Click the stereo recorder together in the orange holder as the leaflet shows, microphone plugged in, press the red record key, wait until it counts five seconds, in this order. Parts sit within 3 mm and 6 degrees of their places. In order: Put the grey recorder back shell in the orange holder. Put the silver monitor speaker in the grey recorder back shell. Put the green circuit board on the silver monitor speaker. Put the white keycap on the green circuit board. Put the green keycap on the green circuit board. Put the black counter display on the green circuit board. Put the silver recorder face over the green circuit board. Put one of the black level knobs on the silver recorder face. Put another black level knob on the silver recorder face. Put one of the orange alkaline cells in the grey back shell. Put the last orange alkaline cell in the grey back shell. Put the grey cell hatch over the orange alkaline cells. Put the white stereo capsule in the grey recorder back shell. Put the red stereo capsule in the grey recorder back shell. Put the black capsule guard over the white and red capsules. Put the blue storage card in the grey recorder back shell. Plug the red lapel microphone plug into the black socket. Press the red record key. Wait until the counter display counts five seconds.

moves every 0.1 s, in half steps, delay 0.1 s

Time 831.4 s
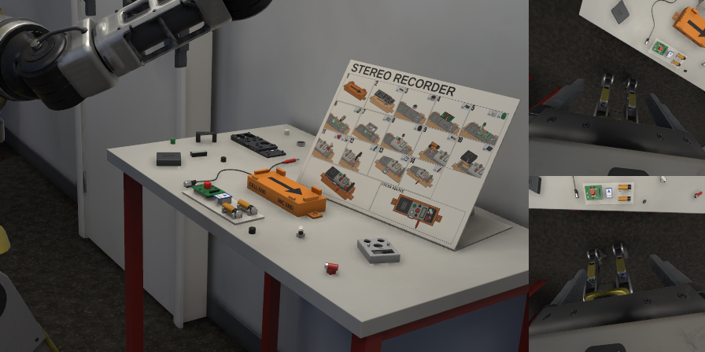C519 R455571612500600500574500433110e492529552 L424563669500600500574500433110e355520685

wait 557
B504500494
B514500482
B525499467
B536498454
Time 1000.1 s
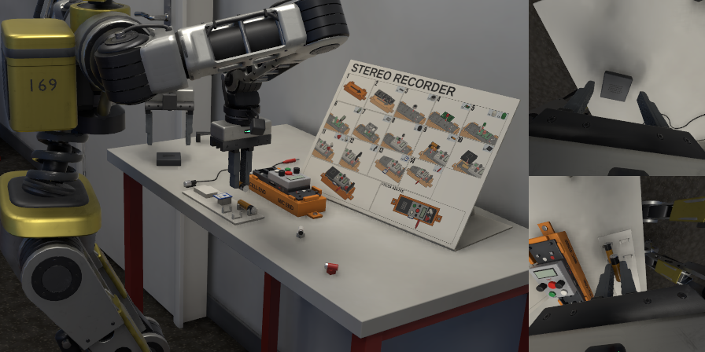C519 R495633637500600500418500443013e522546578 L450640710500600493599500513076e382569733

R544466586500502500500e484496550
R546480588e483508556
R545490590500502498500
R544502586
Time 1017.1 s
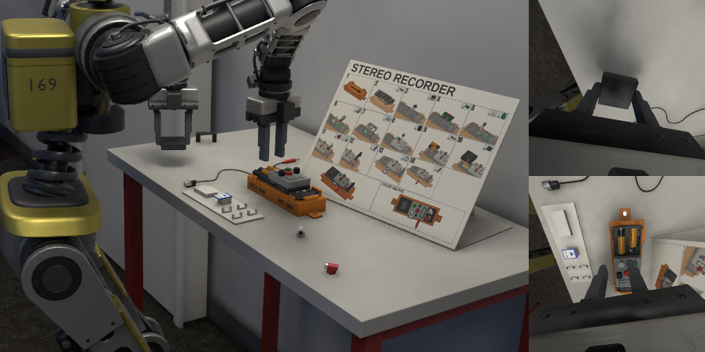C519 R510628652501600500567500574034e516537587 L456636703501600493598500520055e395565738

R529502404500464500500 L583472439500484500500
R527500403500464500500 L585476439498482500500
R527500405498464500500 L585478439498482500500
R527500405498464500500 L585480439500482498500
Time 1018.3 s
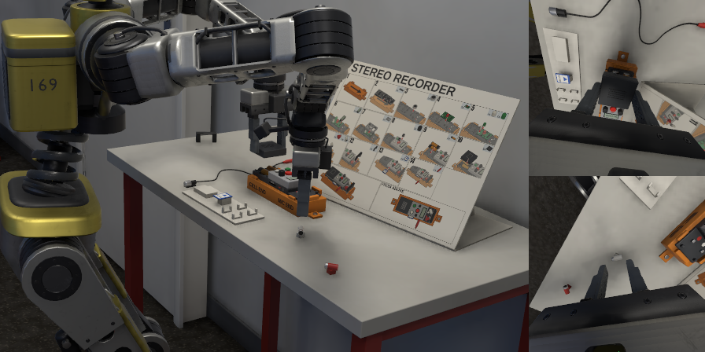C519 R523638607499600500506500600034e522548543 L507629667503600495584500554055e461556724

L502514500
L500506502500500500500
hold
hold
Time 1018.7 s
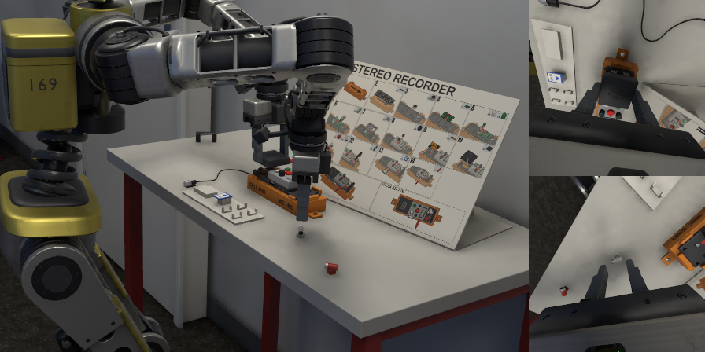C519 R523640607499600500505500600034e522550543 L508633666504600495584500555055e462557723

L500500500
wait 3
L500502500
L502506498502500502500
L502510498
L500512500
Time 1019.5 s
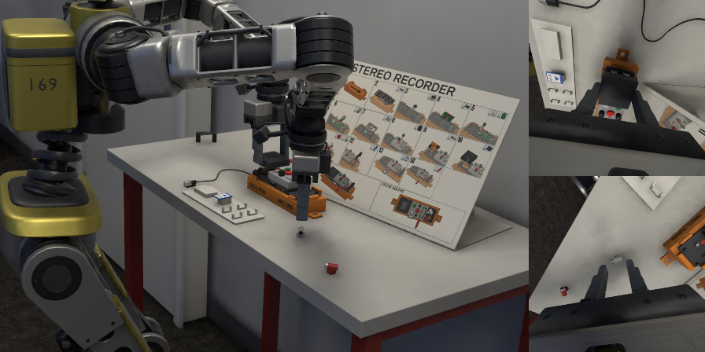C519 R523640607499600500505500600034e522550543 L509634666503600495584500555055e463558722

L500512502
L500512500
L500512500
L500510500
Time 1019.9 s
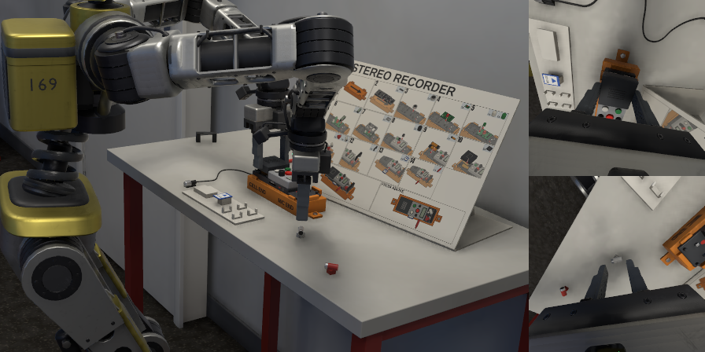C519 R523640607499600500505500600034e522550543 L508637666503600495584500555055e464559722

L500508500
L500508500
L500510500
L500512500
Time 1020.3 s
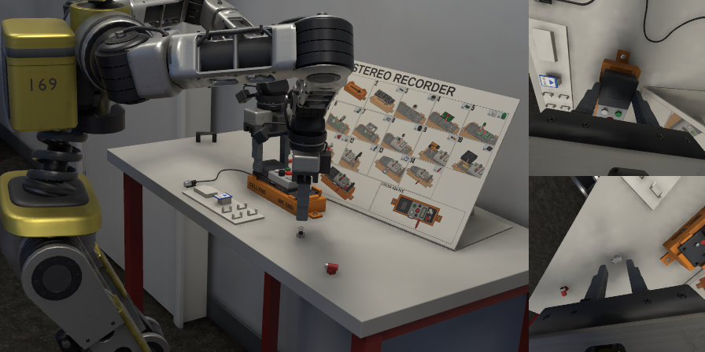C519 R522639607499600500505500600034e522550543 L508638666503600495584500555055e464560722

L500516500
R504504501 L500520500
R510514500 L500522500
R515524499 L500526500
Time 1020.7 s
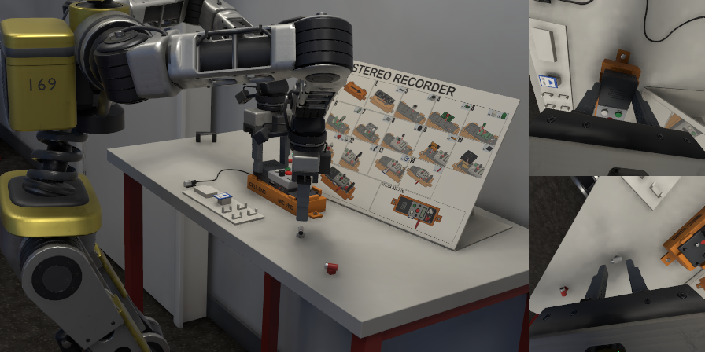C519 R523640607500600500505500600034e522550543 L508638666503600495584500555055e464560722

R515532499498500500500
R510534500 L500524500
R506528501500502500500 L500514500
R504516501 L500504500
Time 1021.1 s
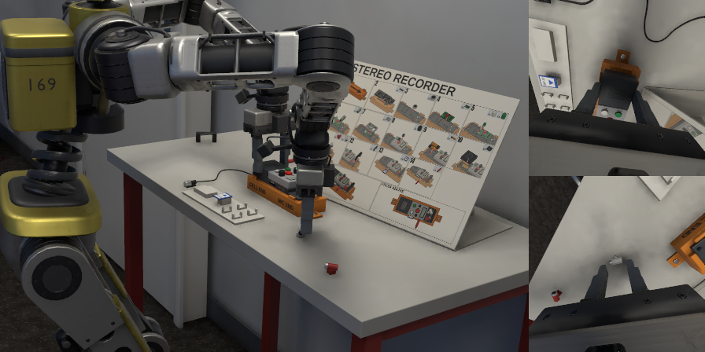C519 R525647606500600499505501600034e523554545 L508638666503600495584500555055e464561722

R500508500 L500502500
R500502500
hold
R500500500500500500478
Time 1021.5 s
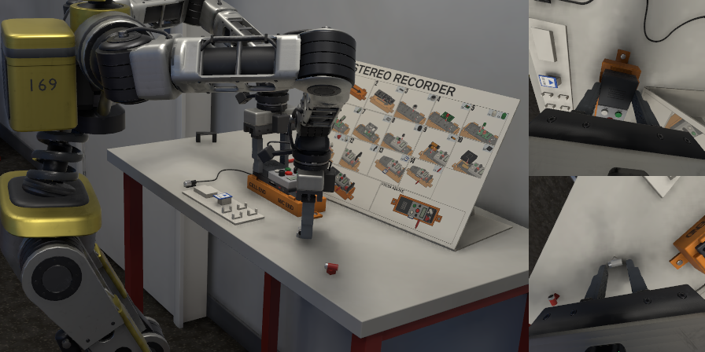C519 R525648607500600500506500600034e524555545 L508638666503600495584500555055e464561722

R500500500
hold
hold
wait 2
L500502500502500500511
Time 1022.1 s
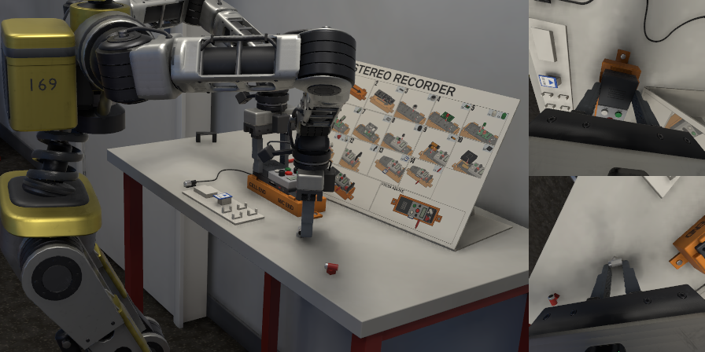C519 R525648607500600500506500600021e524555545 L508638666503600495584500555055e464561722

hold
hold
hold
L500496500
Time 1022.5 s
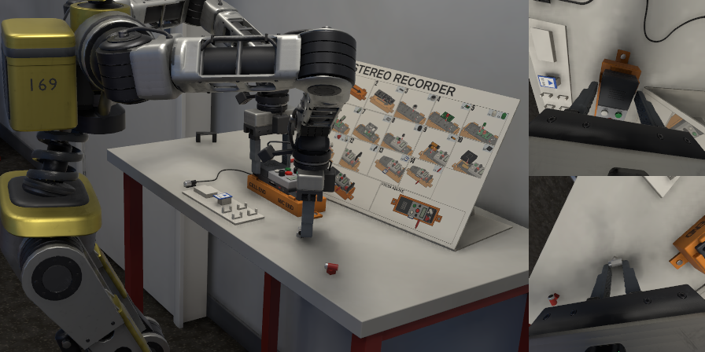C519 R525648607500600500506500600021e524555545 L508638666503600496584500555066e464561722

L500486500
R500494498 L500480500
R500482498 L500480500
R500470502 L496474507500502500500
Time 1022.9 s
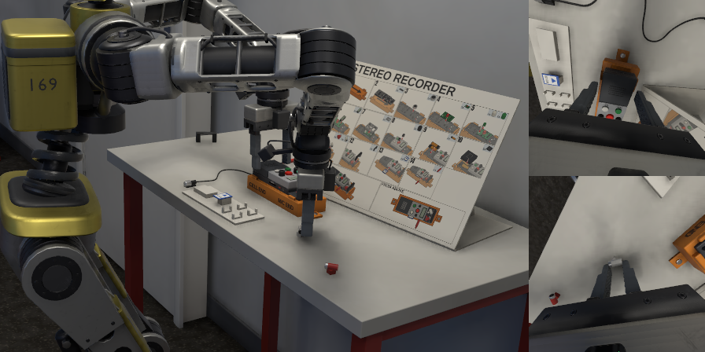C519 R525647606500600500506500600021e524555545 L509635666503600496584500555066e464559722

R501458506500502500500 L489464522500504500500
R502446521500504500500 L478466549500508500506
R506438542500506500500 L465482577502512502500
R510440563500508500500e502468551 L455498593502512502500e419496549
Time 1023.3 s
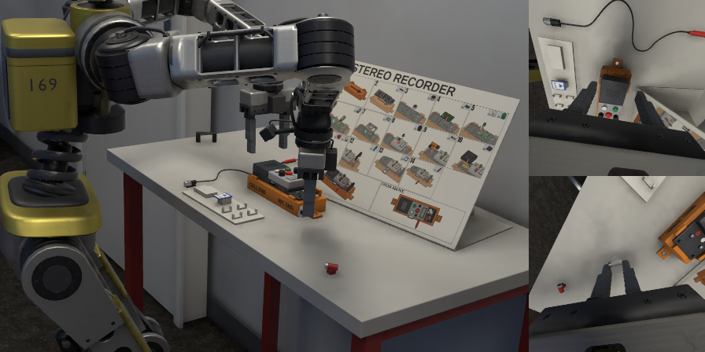C519 R526637609500600500508500600021e523551544 L505629674503600496586500551072e458556726

R511450578500508500500 L452506599502512502500e412500546
R512466586500508500500 L454508599502514500500e409506539
R513482590500508500500 L454510599502514500500
R513498590500508500500 L454512597502512502500
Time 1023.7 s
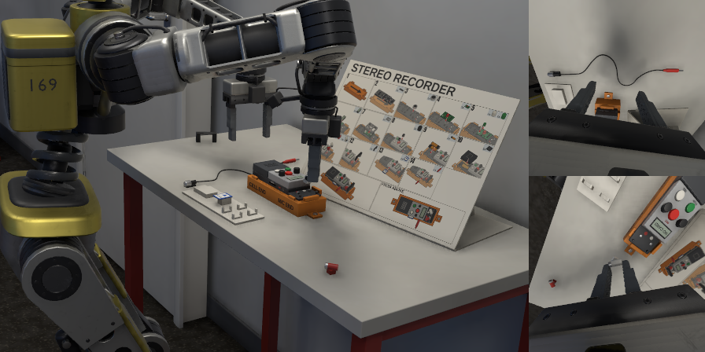C519 R528627627500600500514500599021e524546558 L495630696502600496591500542072e439557736

R512512584500506498500 L456514597502512502500
R508522563502506498500 L454516597502512502500
R504530531 L454516599502514500500
R502528509 L454516597504514501500
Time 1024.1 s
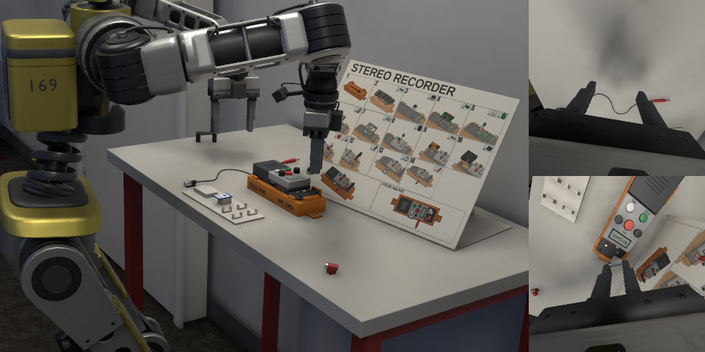C519 R530631643500600500519500598021e523551576 L484633720501600497595500532072e416561741

R502520500500502500500 L454516597504512501500
R500510498 L457516595502512500500
L458514592502512500500
L462512580502512502500
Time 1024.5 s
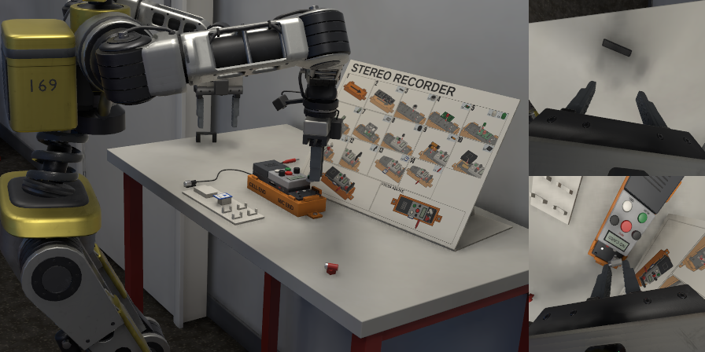C519 R531634643500600500520500598021e523552576 L475636739501600498597500524072e406564740

L469510565502510502500
L478508551502506500500
L485506536502504500500
L492502519
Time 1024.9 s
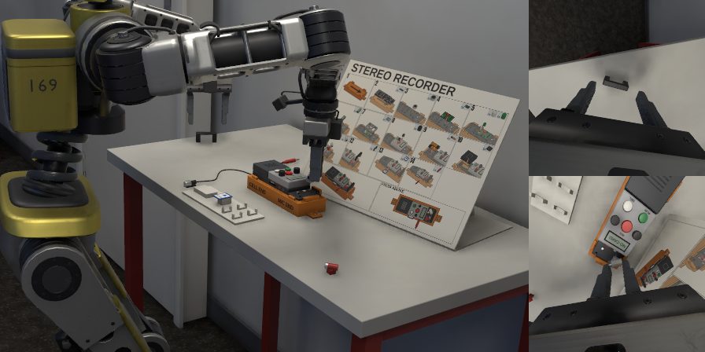C519 R531634643500600500520500598021e523552576 L468639753500600499598501517072e400565739

hold
L500500502
hold
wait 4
R502504500
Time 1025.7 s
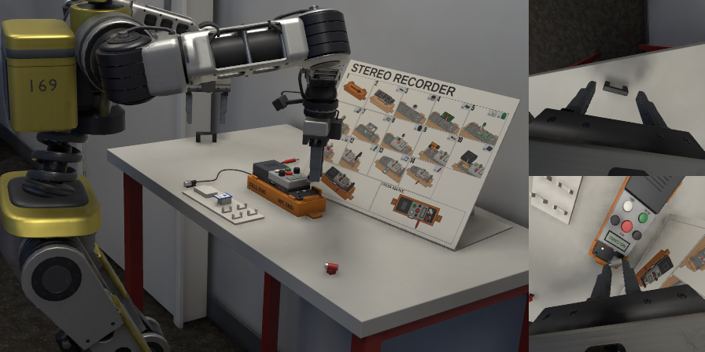C519 R531634643500600500520500598021e523552576 L468639754499600500599501517072e400565739

R502506500500502500500
R500508500
R500510500
R500512500
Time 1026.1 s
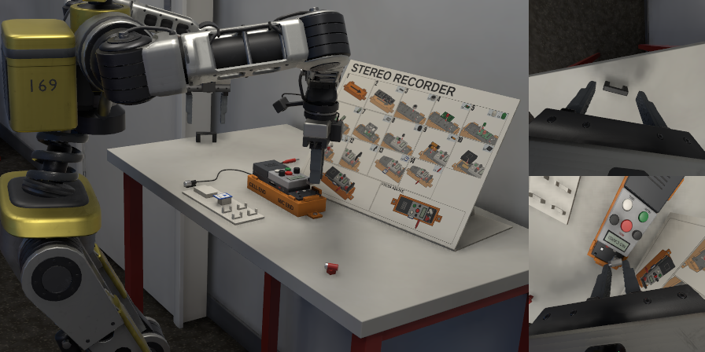C519 R531635643500600500521500598021e524553577 L468639754499600500599501517072e400565739

R500512500
R500510500
R500510500
R500510500
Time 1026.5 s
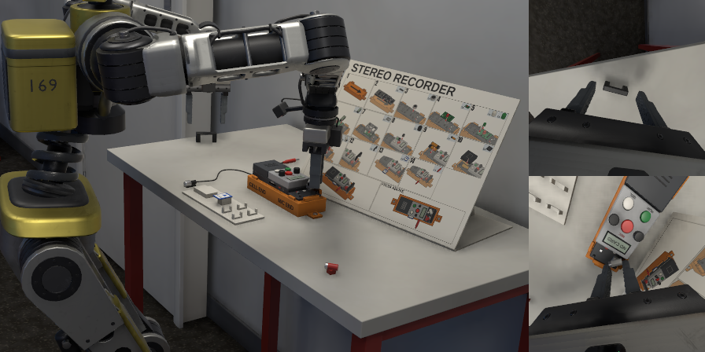C519 R531638643500600500521500598021e524554577 L468639754499600500599501517072e400565739

R500508500
R500512500
R500516500
R500520500
R500522500
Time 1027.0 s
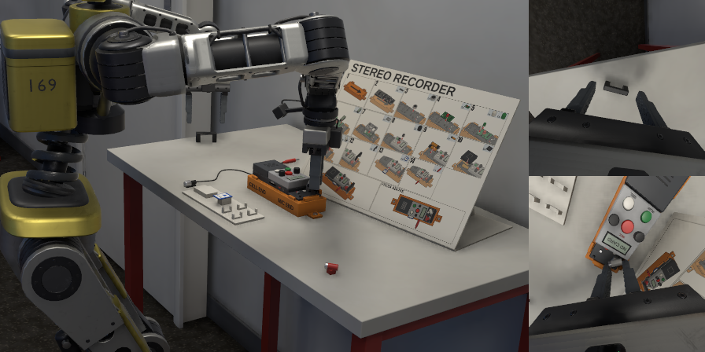C519 R531638643500600500521500598021e524555577 L468638754500600500599500517072e400565739

R500526500
R500520500
hold
hold
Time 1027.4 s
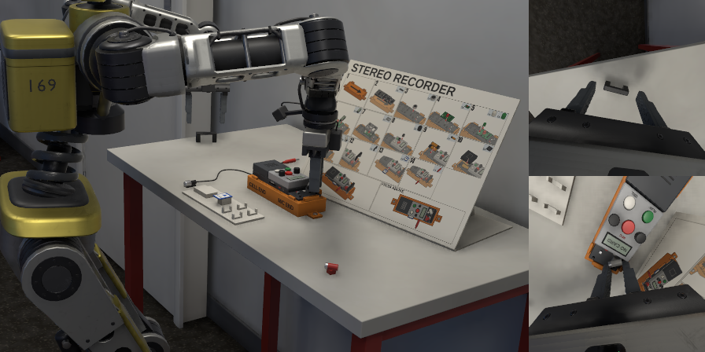C519 R531639643500600500521500598021e524556577 L468638754500600500599500517072e400565739

R500510500
R500502500
hold
R500500500
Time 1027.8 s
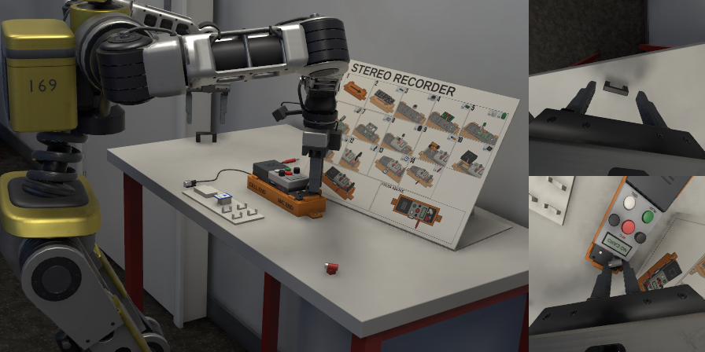C519 R531639643500600500521500598021e524556577 L468639754499600500599501517072e400565739

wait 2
R502500500
R504500501500500500510
R504500501500500500504
hold
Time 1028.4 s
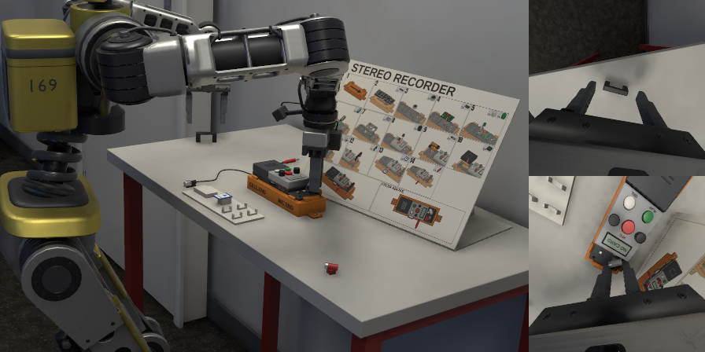C519 R531639643500600499521500598031e524556577 L468639754499600500599501517072e400565739

hold
hold
R507498497
R511492496
R509480498
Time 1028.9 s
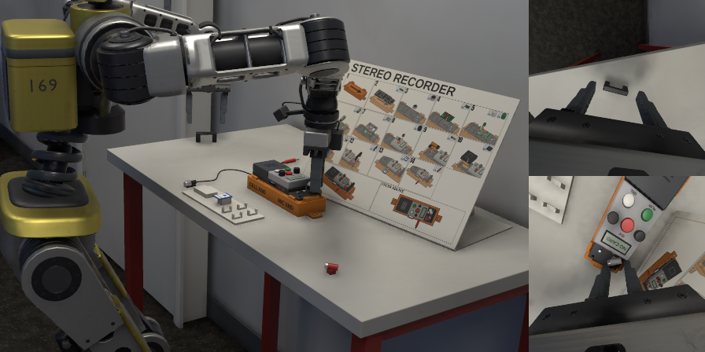C519 R532639643500600500521500598025e524556577 L468639754499600500599501517072e400565739

R502468500500498500500
R499462496500490500500
R500464488500480500509
R503472466500472500500
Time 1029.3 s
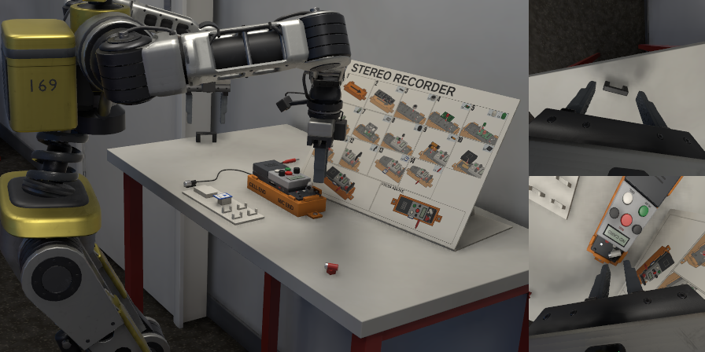C519 R533633642500600500518500598025e524553575 L468639754499600500599501517072e400565739

R501482445500466500500
R501490433500464500500
R501500431500464502500
R501506433500464502500e498494436
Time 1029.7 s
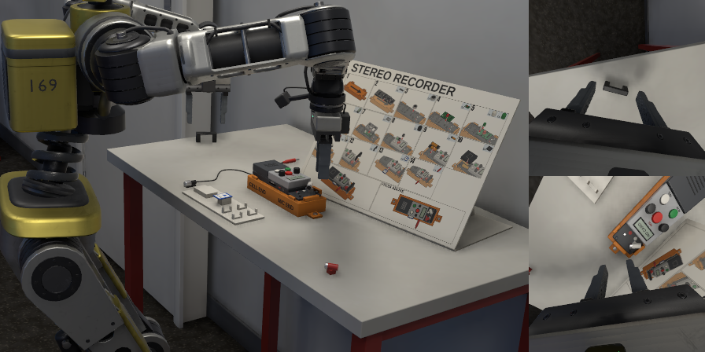C519 R533628630500600500490500599034e524549560 L468639754499600500599501517072e400565739

R501510433500462500500
R501510433500462500500
R503512431500464500500
R503512433498464500500
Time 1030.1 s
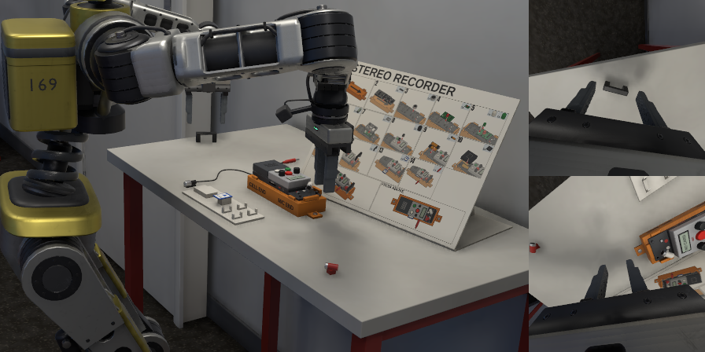C519 R533630615500600500462500592034e523550546 L468639754499600500599501517072e400565739

R501512433498464500500
R501514433500464500500
R501516433500464500500
R501514433500464500500
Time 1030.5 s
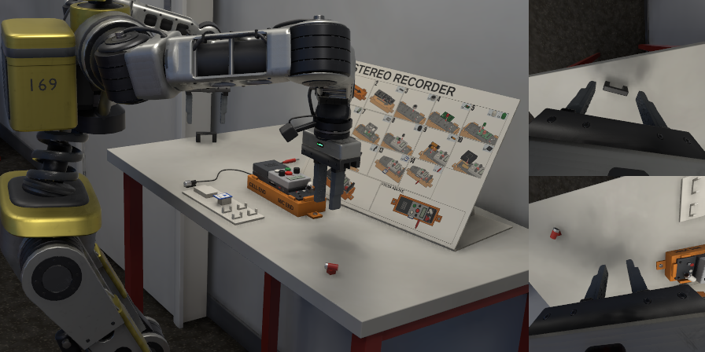C519 R533633602500600500441500581034e520551536 L468639754499600500599501517072e400565739

R501514433500464500500e474504446
R503514433500464500500
R502514435498464500500e468520443
R501514435498464502500e466530444
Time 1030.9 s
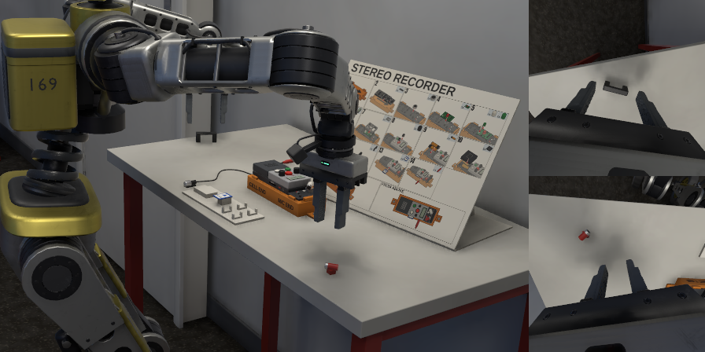C519 R534636585501600501419500558034e512554520 L468639754499600500599501517072e400565739

R499514441500466502500
R501510451500472500500
R502508460500478500500
R501506472500484500500
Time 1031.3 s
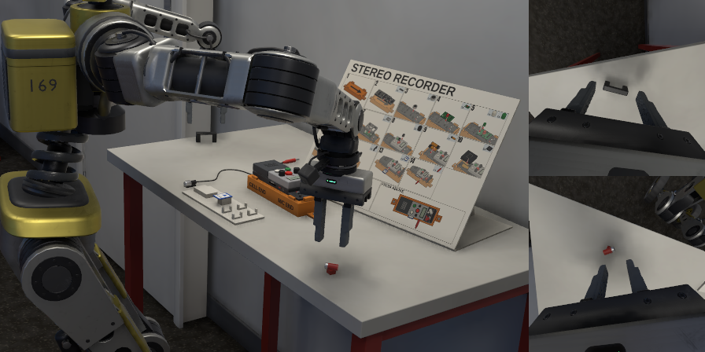C519 R534639574500600500408500539034e507558512 L468639754499600500599501517072e400565739

R501504482498490500500
R500502492
R500502498500500500500
R500500500
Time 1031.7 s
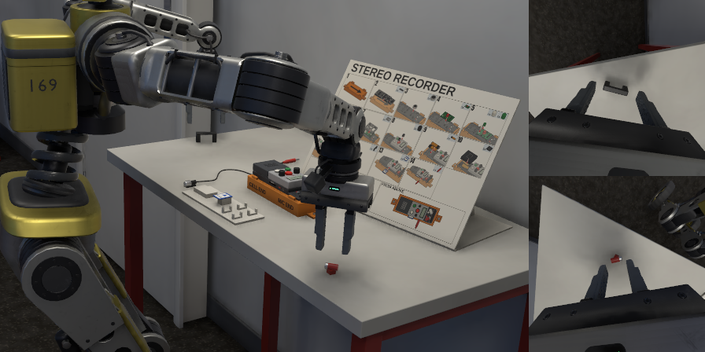C519 R534640569500600500405500531034e504559509 L468639754499600500599501517072e400565739

hold
R500500500
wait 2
R503512507500498500500
R504524513500496500500
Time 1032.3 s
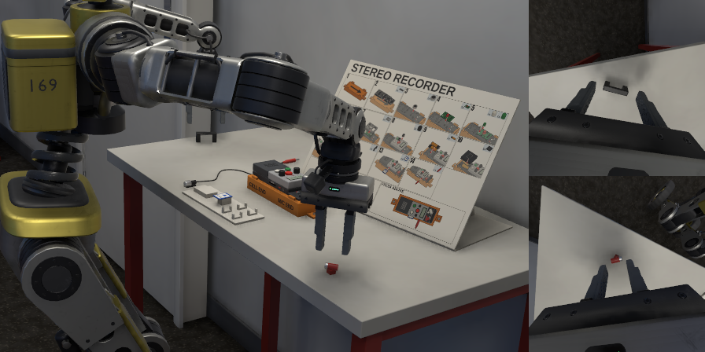C519 R534640570500600500405500532034e505559510 L468639754499600500599501517072e400565739

R504530511500494500500
R501532506
R500524502500498500500
R500516500500498500500e500514498
